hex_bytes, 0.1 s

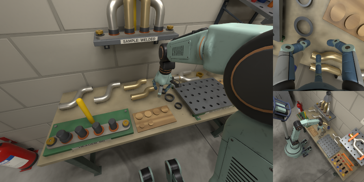R 146 428 433, 3 100 7, -98 4 -19, 53, tips 0 -34 147, 30 18 147, -30 17 147. Base. Head -14 45. Camera 1259, 0 70 71, 100 0 0

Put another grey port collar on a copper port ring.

7607528788137FA7CBA01800800800800800800800800800800800800800800
